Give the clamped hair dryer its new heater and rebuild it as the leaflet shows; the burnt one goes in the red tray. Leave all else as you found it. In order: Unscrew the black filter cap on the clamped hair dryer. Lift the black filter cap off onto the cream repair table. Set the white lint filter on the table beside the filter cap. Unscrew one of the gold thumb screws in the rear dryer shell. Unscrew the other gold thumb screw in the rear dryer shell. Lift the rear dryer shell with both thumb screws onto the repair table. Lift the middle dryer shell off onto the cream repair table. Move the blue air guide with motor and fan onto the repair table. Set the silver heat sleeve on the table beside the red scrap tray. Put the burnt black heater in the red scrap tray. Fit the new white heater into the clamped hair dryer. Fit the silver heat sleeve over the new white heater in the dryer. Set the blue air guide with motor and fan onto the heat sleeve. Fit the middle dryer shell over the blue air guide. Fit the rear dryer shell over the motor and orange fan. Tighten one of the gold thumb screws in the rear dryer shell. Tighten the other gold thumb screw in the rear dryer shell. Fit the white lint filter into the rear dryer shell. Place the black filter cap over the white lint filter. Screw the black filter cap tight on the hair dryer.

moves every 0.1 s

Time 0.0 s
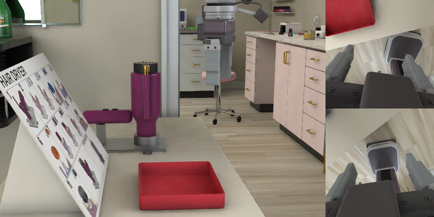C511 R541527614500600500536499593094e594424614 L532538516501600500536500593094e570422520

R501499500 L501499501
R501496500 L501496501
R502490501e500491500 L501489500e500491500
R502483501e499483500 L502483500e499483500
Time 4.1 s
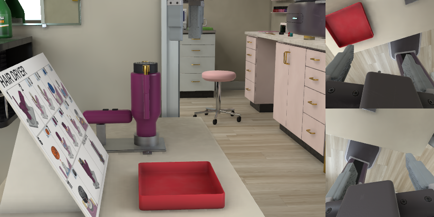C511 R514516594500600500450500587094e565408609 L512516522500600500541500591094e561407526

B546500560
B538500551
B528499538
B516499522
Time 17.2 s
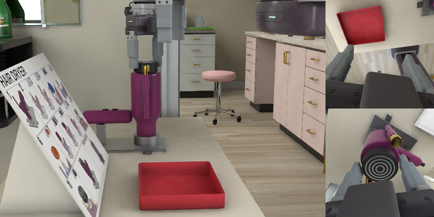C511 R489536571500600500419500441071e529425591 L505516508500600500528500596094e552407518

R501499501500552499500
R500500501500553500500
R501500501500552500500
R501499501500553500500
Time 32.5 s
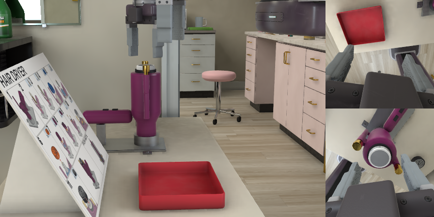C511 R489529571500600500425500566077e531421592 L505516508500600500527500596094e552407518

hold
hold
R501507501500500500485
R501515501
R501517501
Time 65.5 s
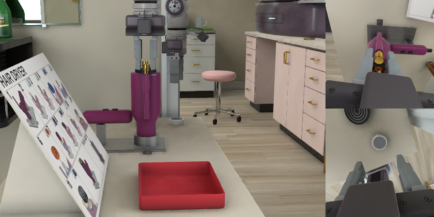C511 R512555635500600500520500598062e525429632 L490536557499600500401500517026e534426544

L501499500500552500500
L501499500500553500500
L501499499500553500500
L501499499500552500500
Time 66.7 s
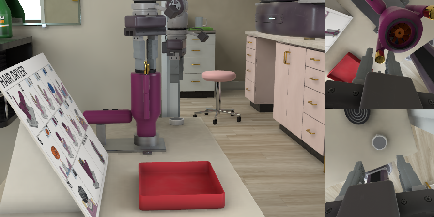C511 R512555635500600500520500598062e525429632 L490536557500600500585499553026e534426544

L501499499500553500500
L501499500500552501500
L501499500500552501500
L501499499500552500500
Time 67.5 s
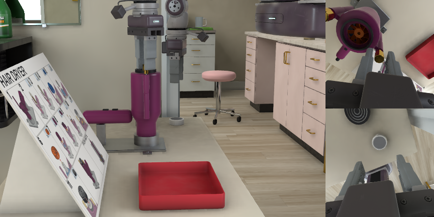C511 R512555635500600500520500598062e525429632 L490536557501600500557500418026e534426544

L501499500500548500500
L501500499500530500500
L501500499500510500500
hold
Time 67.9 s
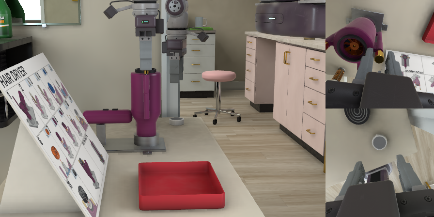C511 R512555635500600500520500598062e525429632 L490536557501600500504500400026e534426544

hold
L501499499500500501474
hold
hold
hold
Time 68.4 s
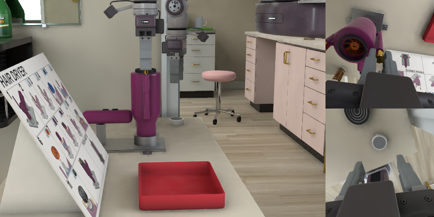C511 R512555635500600500520500598062e525429632 L490536557500600500504500400016e534426544

L501499499500488500500
L501499499500466500500
L501499499500452500500
L501498499500448500500
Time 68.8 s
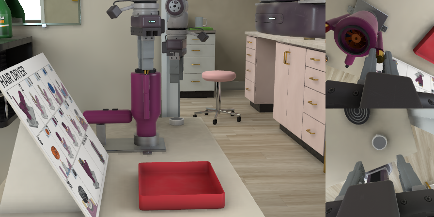C511 R512555635500600500520500598062e525429632 L490536557500600500546500411016e534426544

L501498499500447500500
L501498499501447500500
L501498499501448500500
L501498500500448500500
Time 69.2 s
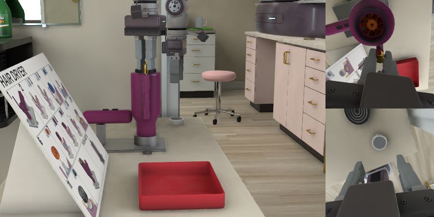C511 R512555635500600500520500598062e525429632 L490536557500600500593500462016e534426544

L501498500500447500500
L501498500501447500500
L500498500501448500500
L500498500501447500500
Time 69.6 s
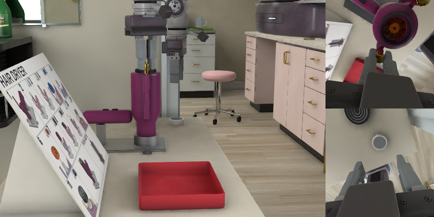C511 R512555635500600500520500598062e525429632 L490536557501600500587500550016e534426544

L500498500501448500500
L500498500501447500500
L500497499501447501500
L500497499500447501500
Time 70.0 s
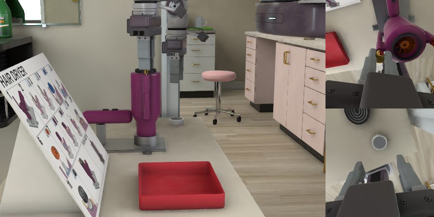C511 R512555635500600500520500598062e525429632 L490536557500600500524500597016e534426544

L500497499500447500500
L500497499501448501500
L500497499501448501500
L500497499500448500500
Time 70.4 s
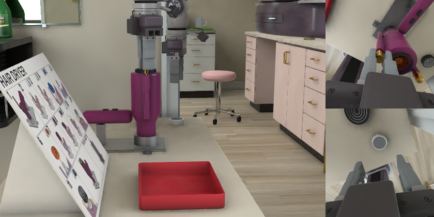C511 R512555635500600500520500598062e525429632 L490536557500600500446500584016e534426544

L500497498500448501500
L500497498500447501500
L500497498500447501500
L500497498500448501500
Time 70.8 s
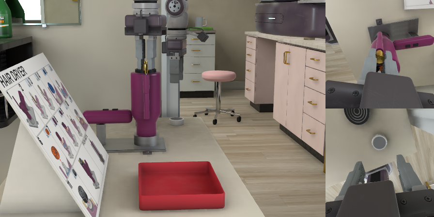C511 R512555635500600500520500598062e525429632 L490536557500600500404500530016e534426544

L501498498500447500500
L501499498500447500500
L501499499500447500500
L501499499500448500500
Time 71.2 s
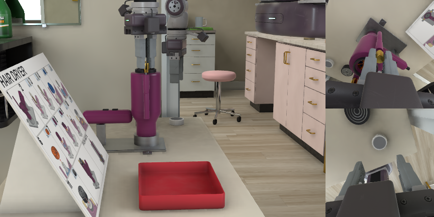C511 R511555635500600500520500598062e525429632 L490535557500600500418500443016e534425544

L501499499500459500500
L502499499500481500500
hold
L501499499500500501500
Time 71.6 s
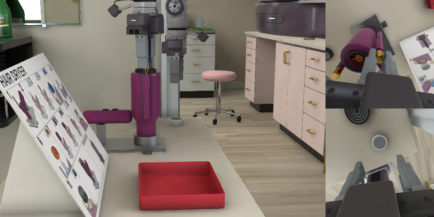C511 R512555635500600500520500598062e525429632 L490535557500600500444500417016e534425544

hold
L501499499500500500500
L501499499500500500514
L501500499
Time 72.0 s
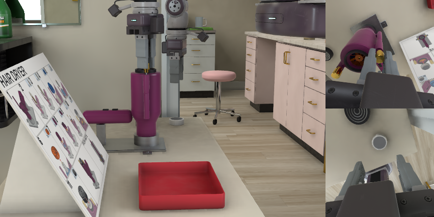C511 R512555635500600500520500598062e525429632 L490535557500600500444500417030e534425544

L501501499
hold
hold
hold
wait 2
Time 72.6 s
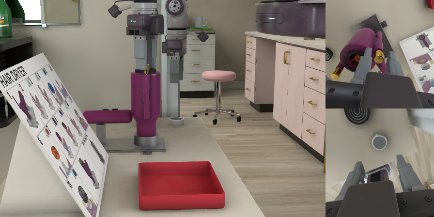C511 R512555635500600500520500598062e525429632 L490536557500600500444500417030e534426544

L501491500
L501482500500501500500
L501481504500506500500
L501486511500511500500
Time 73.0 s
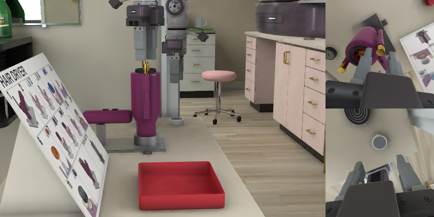C511 R512555635500600500520500598062e525429632 L490530558500600500441500419030e536422544

L500489526500515500500
L499493538500518500500
L499497544500518500500
L499501543500518500500
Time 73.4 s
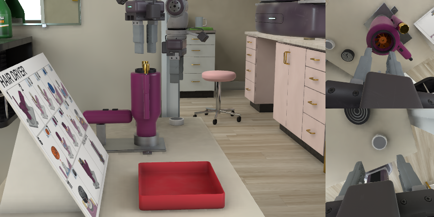C511 R512555635500600500520500598062e525429632 L489527575500600499420499439030e537424551

L500504532500518500500
L501506519501521500500
L500504508501533500500
L501501501501547500500
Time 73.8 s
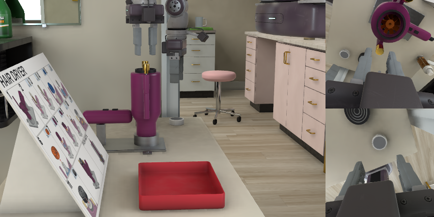C511 R512555635500600500520500598062e525429632 L489530583500600499402500479030e536428557

L501500499501553500500
L501499499500554500500
L501499499500554500500
L501499499500554500500
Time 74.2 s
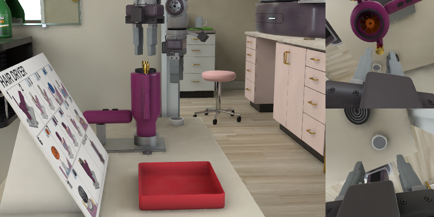C511 R512555635500600500520500598062e525429632 L489530583500600500413500550030e536428557

L501499499500553500500
L501499499500553500500
L501499499500554500500
L501499499500554500500
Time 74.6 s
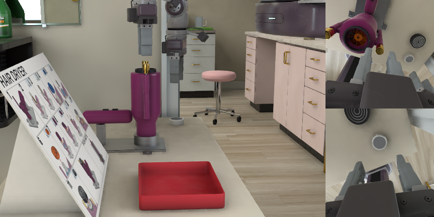C511 R512555635500600500520500598062e525429632 L489530583500600500487500599030e536428557

L501499499500553500500
L501499499500553500500
L501499499500554500500
L501499499500554501500
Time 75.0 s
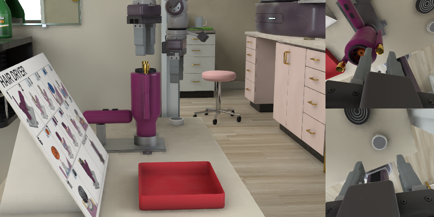C511 R512555635500600500520500598062e525429632 L488530583500600500564500577030e536428557

L502500499500554501500
L502499499500553500500
L501499499500553500500
L501499499500554500500
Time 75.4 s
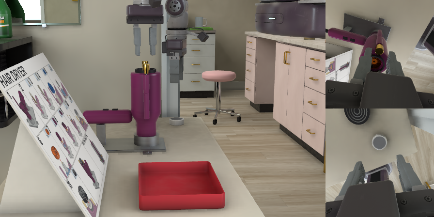C511 R512555635500600500520500598062e525429632 L489530583500600500600499505030e536428557

L501499499500554500500
L501499499500553501500
L501499499500553501500
L501499499500554500500
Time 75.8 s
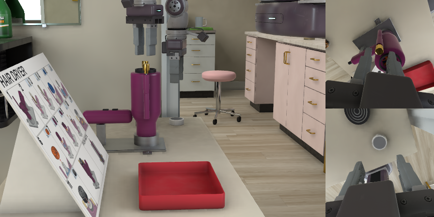C511 R512555635500600500520500598062e525429632 L489530583500600500572500431030e536428557

L501499499500554500500
L501499499500554501500
L501499499500554501500
L501499499500550500500
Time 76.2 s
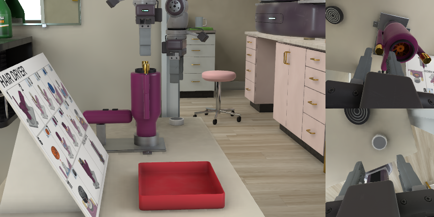C511 R512555635500600500520500598062e525429632 L489530583500600500498500400030e536428557

L501499499500531500500
hold
hold
hold
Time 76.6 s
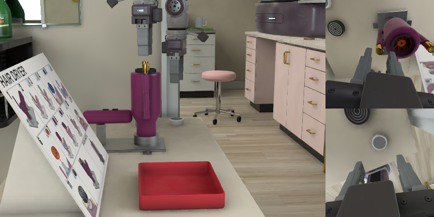C511 R512555635500600500520500598062e525429632 L489530583500600500480500402030e536428557

L501507499500500500497
L501514499
L501515499
L501513499
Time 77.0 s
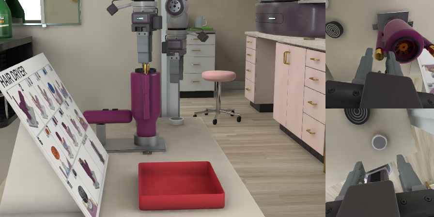C511 R512555635500600500520500598062e525429632 L489535583501600500480500402027e534431558

L501507499
hold
hold
hold
L501500499500500500473
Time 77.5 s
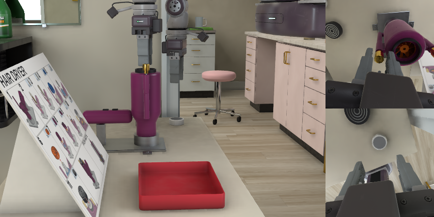C511 R512555635500600500520500598062e525429632 L489537583500600500480500402027e534432558

hold
L501499499
hold
L501499498500488501500
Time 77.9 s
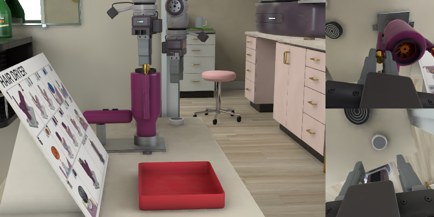C511 R512555635500600500520500598062e525429632 L489537583500600500483500402016e534433558

L501499498500467501500
L501499498500452500500
L501499498500447500500
L501499498500446500500
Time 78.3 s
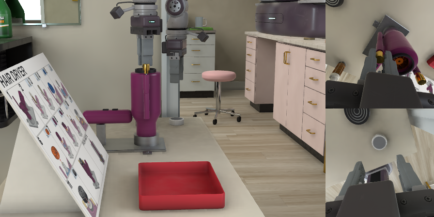C511 R512555635500600500520500598062e525429632 L489537583500600500551500414016e534432558

L501499498500446500500
L501499498501446500500
L501499498501447500500
L501499498500447500500
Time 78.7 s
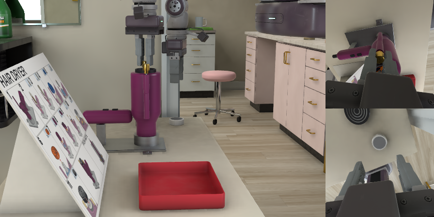C511 R512555635500600500520500598062e525429632 L489537583500600500598500478016e534432558

L501499498500447500500
L501499498500447500500
L501499498500447500500
L501499498501446500500
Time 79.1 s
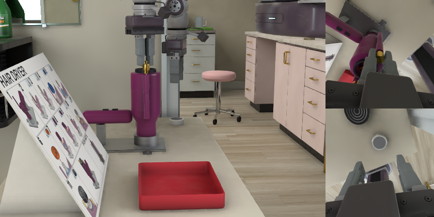C511 R512555635500600500520500598062e525429632 L489537583500600500588500547016e534432558

L501499498501446500500
L501499498500447500500
L501499498500447500500
L501499498501446500500
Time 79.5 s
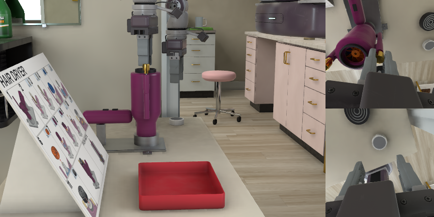C511 R512555635500600500520500598062e525429632 L488537583500600500517500599016e534432558

L501499498501446500500
L501499498501447500500
L501499498501447500500
L501499499501447500500
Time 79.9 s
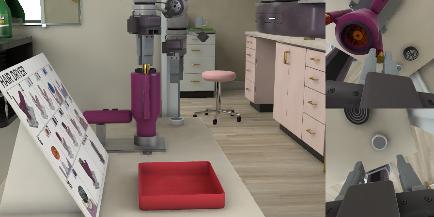C511 R512555635500600500520500598062e525429632 L488537583500600500440500580016e534432558

L501499499501447500500
L501499499501447500500
L501499499501447500500
L501499499500447500500
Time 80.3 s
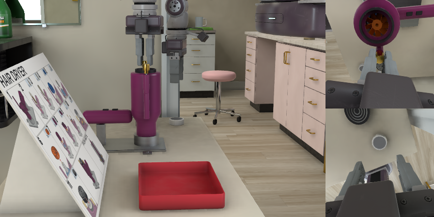C511 R512555635500600500520500598062e525429632 L489537583500600500402500521016e534432558

L501499499500447500500
L501499498500447500500
L501499498500447500500
L501499499500460500500
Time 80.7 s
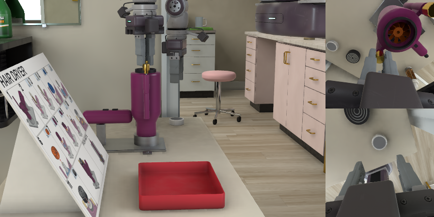C511 R512555635500600500520500598062e525429632 L489537583500600499422500437016e534432558

L501499499500481500500
hold
hold
L501499498500500500510
